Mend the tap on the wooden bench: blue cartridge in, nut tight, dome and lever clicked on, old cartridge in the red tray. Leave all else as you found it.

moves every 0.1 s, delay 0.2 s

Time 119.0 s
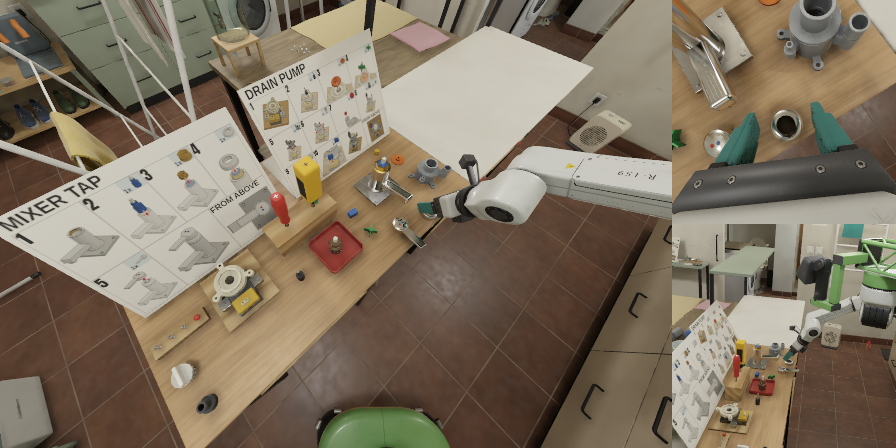C563 R567635332483585549594500533066e625538255 E500563

R500512499500501501500
R500512499
R500510499500500500500e498504502
R500508500
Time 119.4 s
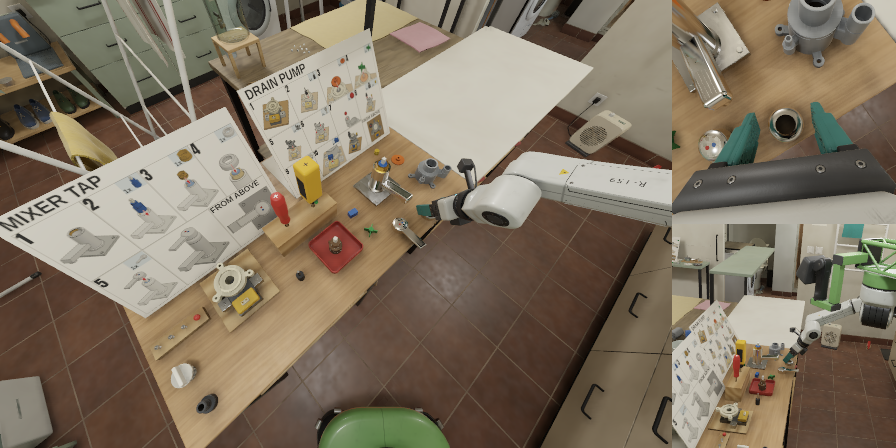C563 R567638332483585550595500532066e625541255 E500563

R500505500
hold
R500500500
hold
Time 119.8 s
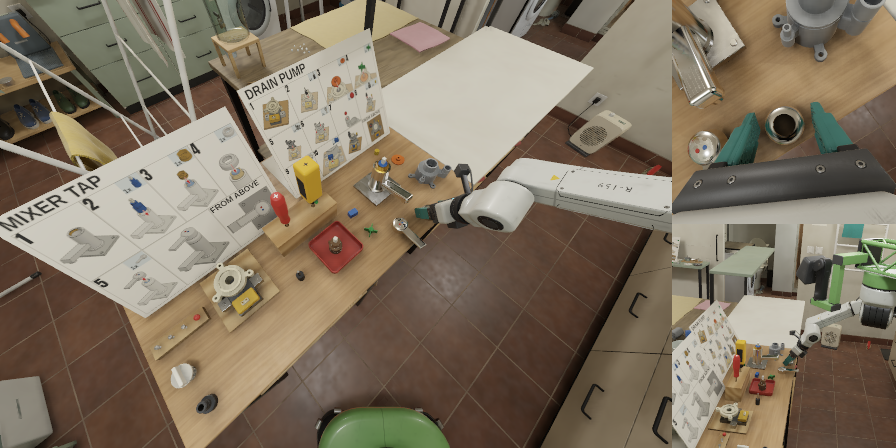C563 R567641332483585550595500532066e624543255 E500563

R500500500500500500460
R500499500500500500460
R500499500500500500460
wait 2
R499500500500500500460
R500500500500500500460
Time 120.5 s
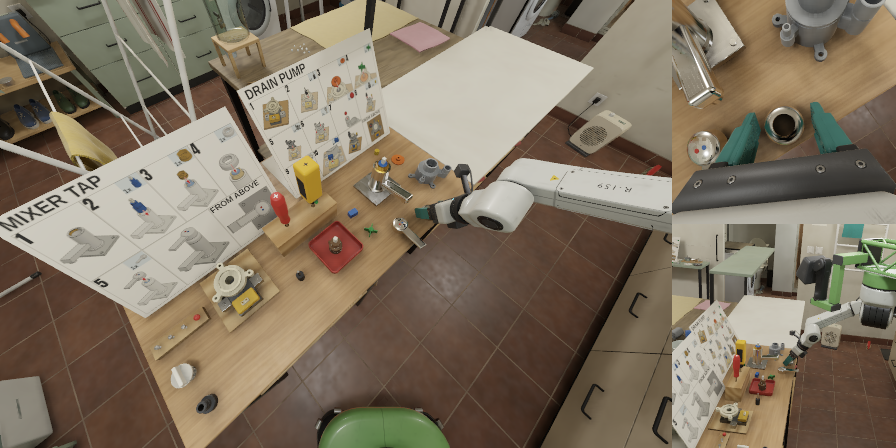C563 R567641332483585550595500532060e624543255 E500563

R500500499500500500490
R500500499500500500490
R500495500500500500490
R500488500
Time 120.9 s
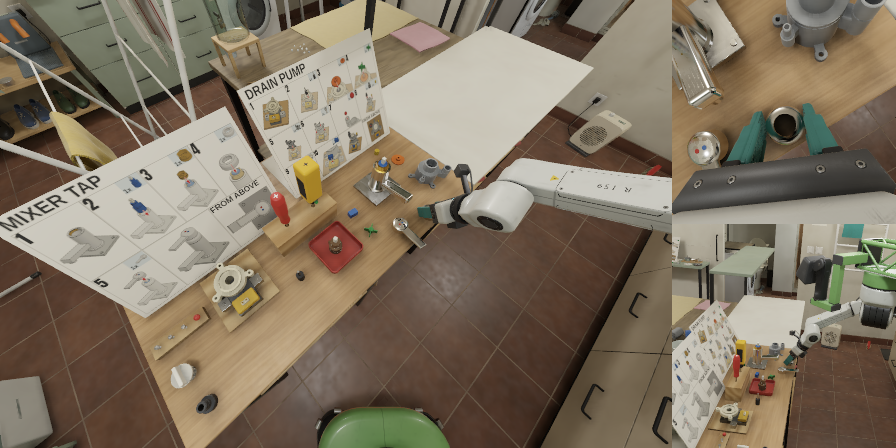C563 R567641332483585550595500532047e624543255 E500563

R498477501500501500500
R496467503500502500500
R490460507500503500500
R482458512500504500500e494476513
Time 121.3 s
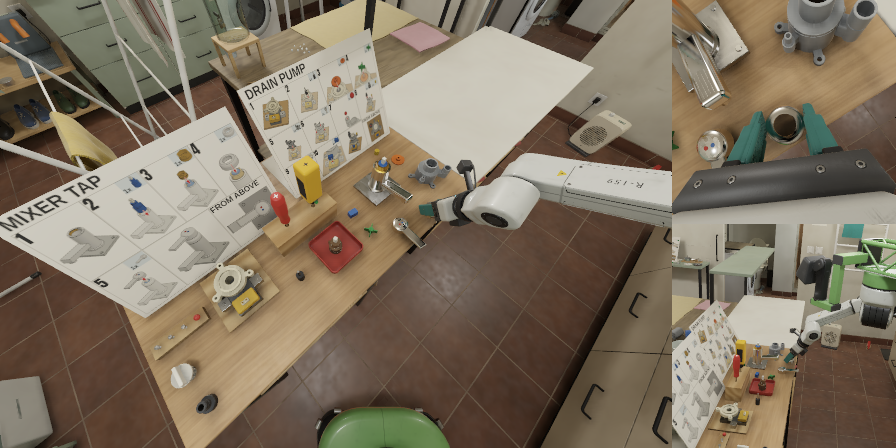C563 R567636332483585550595500531047e625540255 E500563

R473461517500504500500e487479521
R468466521500504500500e481485526
R465472524500505500500e475491530
R462477525500505500500e472492532
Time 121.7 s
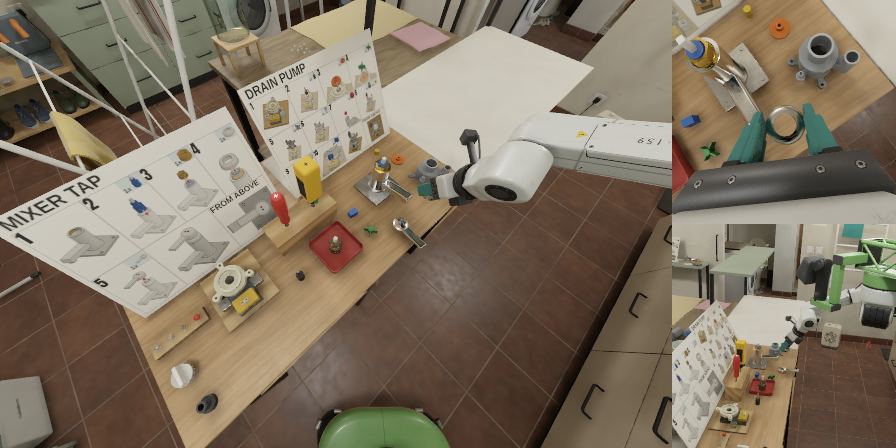C563 R559619337486585551597500526047e623530260 E500563

R460481527500505500500
R459486527500505500500
R464495523500506500500
R473503518501506500500
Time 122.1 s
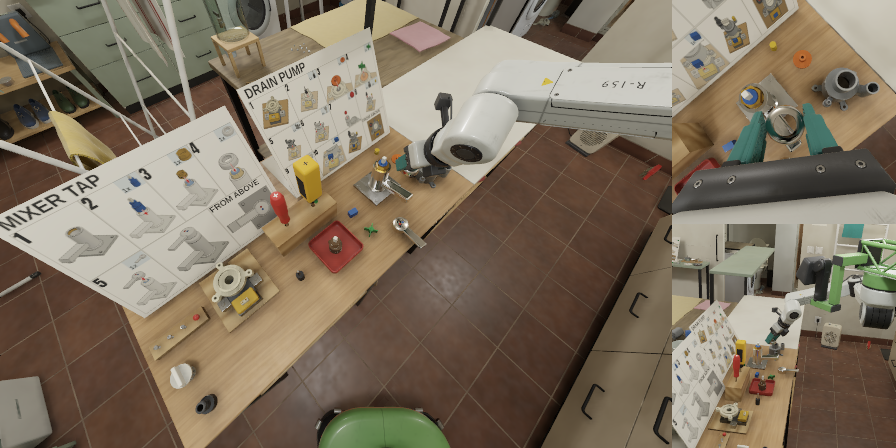C563 R544608348490585551598500519047e611526273 E500563

R484508511501504500500
R494511504
R500512500
R501509500
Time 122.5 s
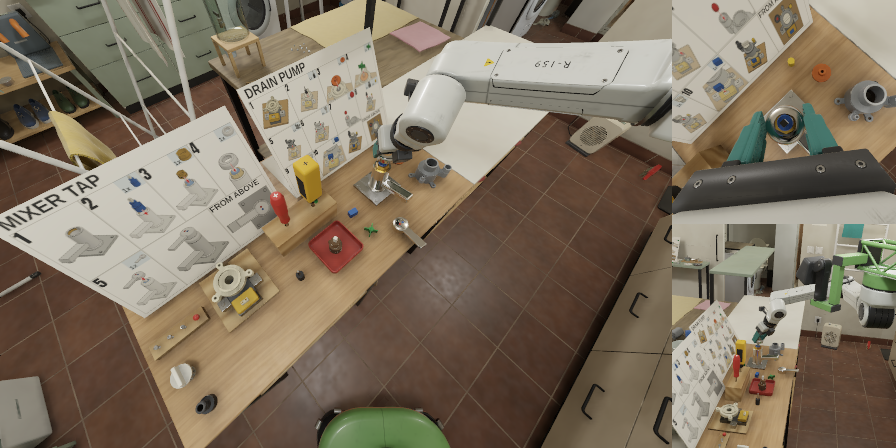C563 R531609356494585552599500511047e599529282 E500563

R500505500
hold
hold
R500500499
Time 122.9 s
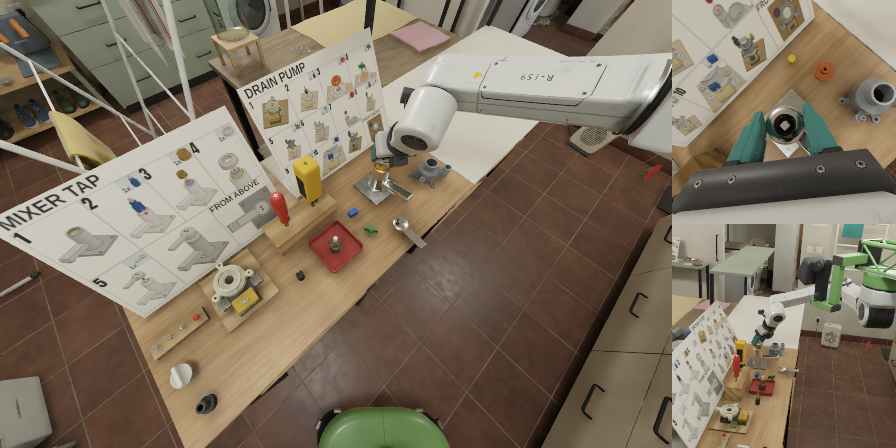C563 R531613356494585552599500511047e599531283 E500563

R500502499
R500504500
R500505500
R500505500
R500505500
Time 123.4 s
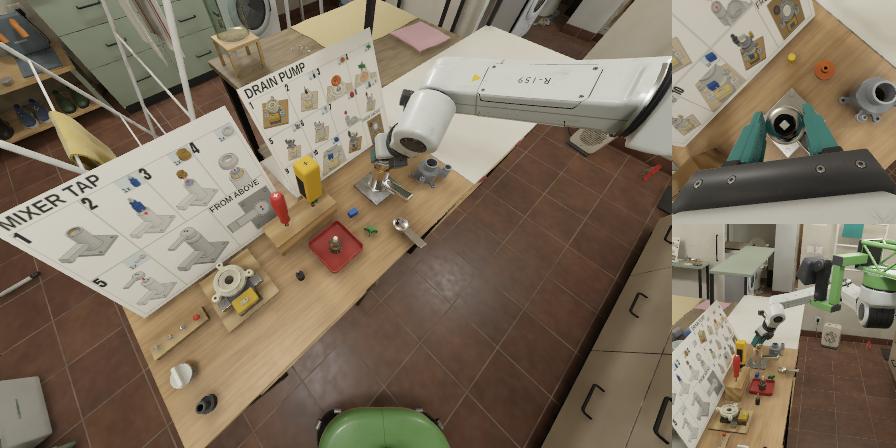C563 R531614356494585552599500511047e598532283 E500563

R500505500
R500505500
R500505500
R500505499
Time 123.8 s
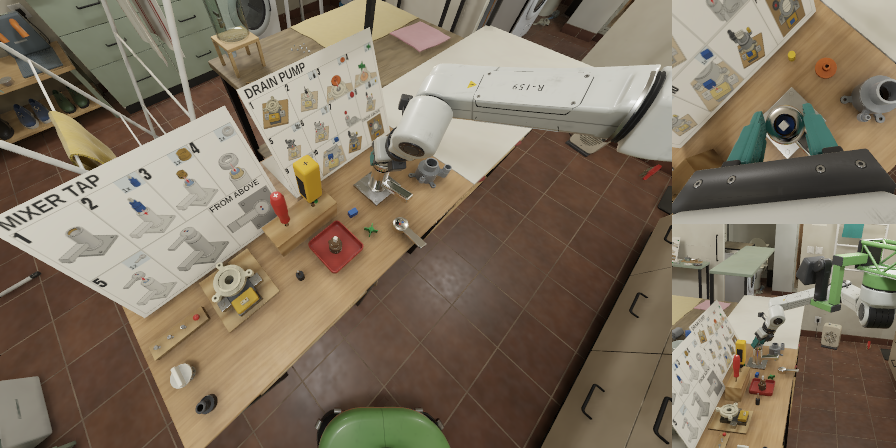C563 R531616356494585552599500511047e598534283 E500563

R500507499
R500509499
R500511499
R500510499
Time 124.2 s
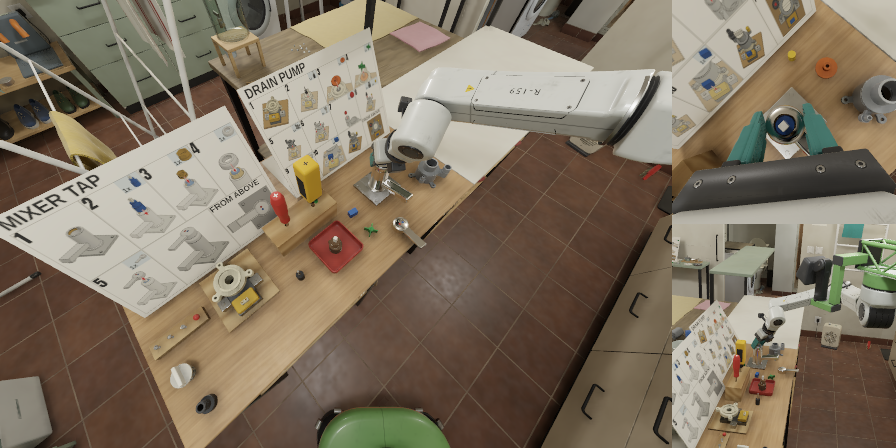C563 R531617356494585553599500511047e598535283 E500563

R500507499
R500505499
R500503499
R500501499
R500499499
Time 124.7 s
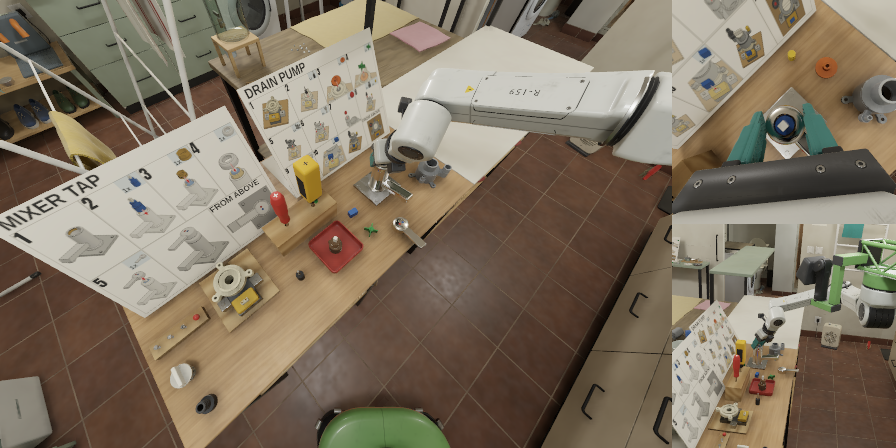C563 R531617356494585553599500511047e598535283 E500563

hold
R500498499
hold
hold
R500499500500500500500
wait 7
R500500500500500500517
hold
hold
hold
hold
hold
R500499499
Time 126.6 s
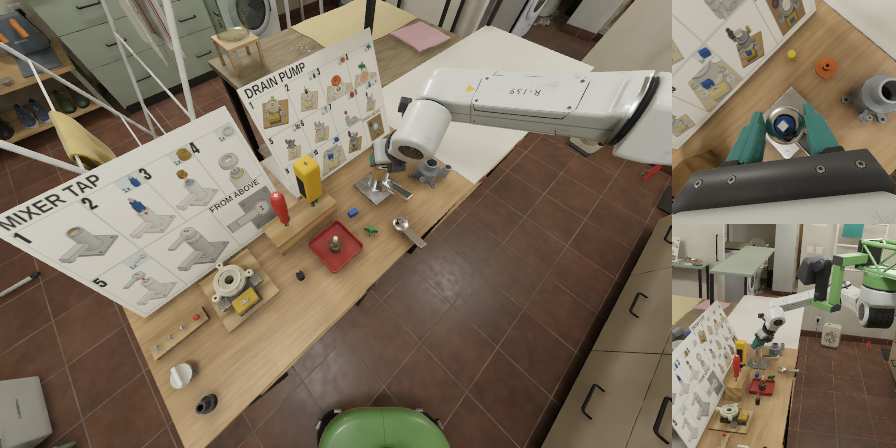C563 R531617356494585553599500511053e598535283 E500563

R500494499
R500488499
R500482499
R500477499
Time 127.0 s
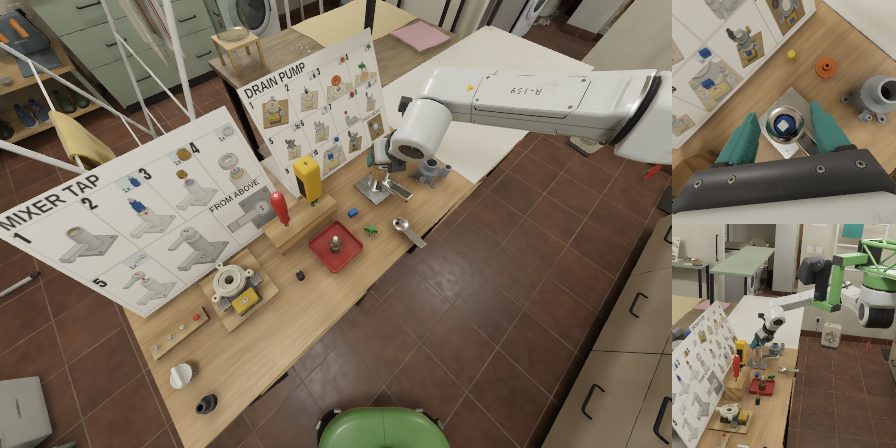C563 R531616356494585553599500511064e598534283 E500563

R503480491499497500500
R507488479499493500500
R512499466499491500500
R516510456499491500500
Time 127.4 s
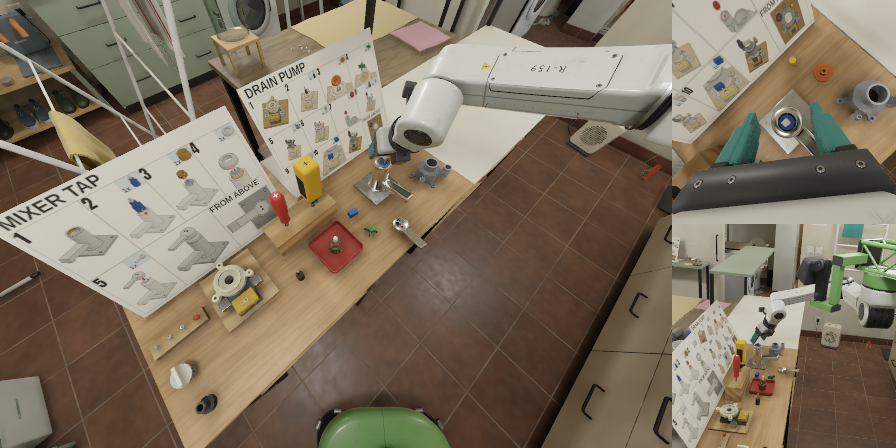C563 R532608354493585552599500513064e601529281 E500563

R517520453499492500500
R517527454500493500500e524508476
R515533459500493499500e521513478
R513538464499493500500e516520480
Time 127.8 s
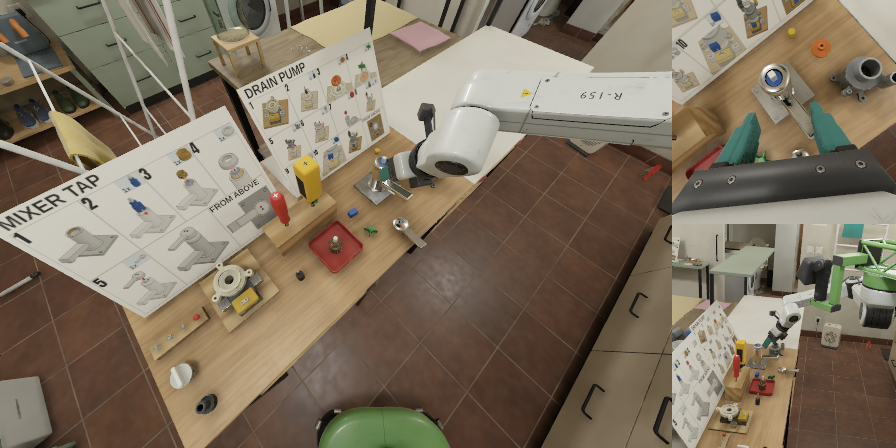C563 R538611337487586550597500526064e613529272 E500563

R509538473499494500500e510522485
R506534482499496500500e504520491
R503521491
R501508497500499500500
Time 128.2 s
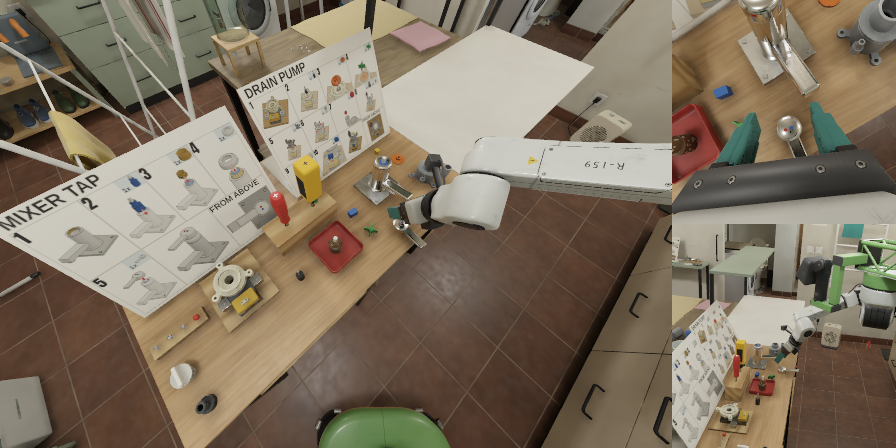C563 R543627322482586548594500535064e620536263 E500563

hold
hold
R500506500500499499500
R500513500500498499500
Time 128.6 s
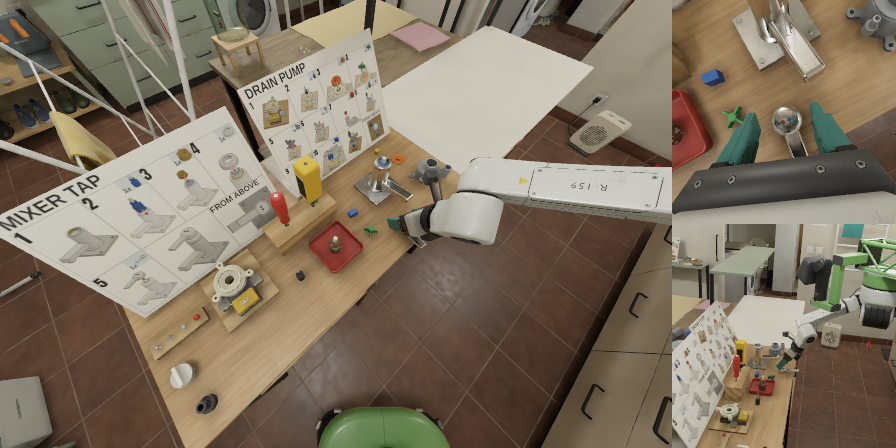C563 R544633320481586548593500537064e620540262 E500563

R500515500
R500513499
R500511499
R500509500
